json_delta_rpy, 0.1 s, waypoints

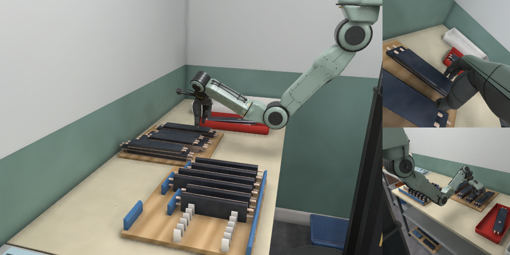R 659 -180 902, 3 -2 -100, -5 -100 2, 75, tips 19 9 149, 31 103 150, 8 104 150, -13 49 79. Base. Camera 416 1432 1443, 16 -93 -33, -98 -18 2

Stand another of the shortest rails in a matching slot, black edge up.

{"arm": {"position": {"x": 39.2, "y": 77.8, "z": -0.1}, "rotation": {"roll": 0.5, "pitch": -0.7, "yaw": -2.3}, "thumb": {"thumb_x": 0.0, "thumb_y": -1.1, "thumb_z": 0.0}, "index": {"index_x": 0.0, "index_y": -0.1, "index_z": -0.1}, "middle": {"middle_x": 0.1, "middle_y": 0.1, "middle_z": -0.1}, "ring": {"ring_x": 0.0, "ring_y": 0.0, "ring_z": 0.1}}}
